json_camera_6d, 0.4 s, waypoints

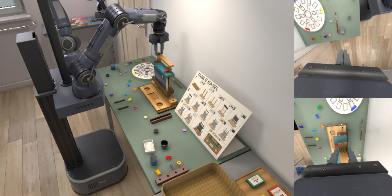R 75 -285 1366, 3 79 62, 91 -28 31, 29. L -310 -517 1624, 5 78 62, -99 14 -9, 2. Base. Camera 911, -4 -79 -62
{"right": {"position": [0.075, -0.285, 1.366], "rotation": [-0.418, -0.548, 0.724, 0.908, -0.282, 0.311], "gripper": 0.029}, "left": {"position": [-0.310, -0.517, 1.624], "rotation": [0.159, 0.605, -0.780, -0.986, 0.137, -0.094], "gripper": 0.002}, "base": [0.000, 0.000, 0.000]}

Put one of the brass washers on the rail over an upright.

{"right": {"position": [0.075, -0.306, 1.342], "rotation": [-0.410, -0.550, 0.728, 0.911, -0.276, 0.305], "gripper": 0.029}, "left": {"position": [-0.310, -0.517, 1.624], "rotation": [0.159, 0.606, -0.780, -0.986, 0.137, -0.094], "gripper": 0.006}, "base": [0.000, 0.000, 0.000]}
